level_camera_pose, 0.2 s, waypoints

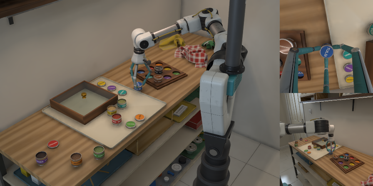R -7 1008 1677, -3 100 -2, -98 -3 -19, 44, tips 0 -28 196, 27 13 198, -25 14 198. Base. Camera 1047, 0 54 84, 100 0 0
R498752669497600498402497481044t500500500i500500500m500500500 B500500500

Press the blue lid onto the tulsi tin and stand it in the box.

R498753669498600498402498481051t500546482i442469468m557468468
